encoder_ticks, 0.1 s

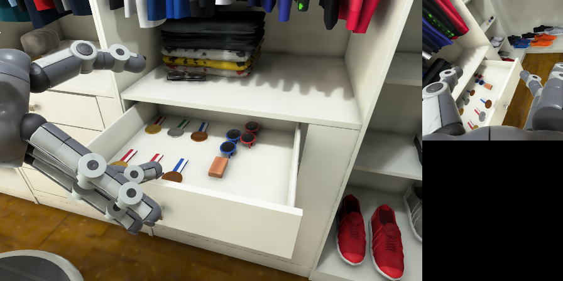R joints 72 50 -22 139 103 105 -79, 219 -494 322, 67 -67 -33, -71 -44 -56, 126, tips 0 -77 176, 30 123 158, 0 72 178, -30 123 158. Torso joints 749. Camera -23 -671 478, 78 26 -57, 30 -95 -2
2867,2613,1802,3630,3220,3245,1144,126,0,-77,176,30,123,158,0,72,178,-30,123,158,749

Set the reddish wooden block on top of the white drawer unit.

2786,2579,1792,3619,3330,3064,1406,110,0,-70,176,30,125,157,0,60,178,-30,125,157,749
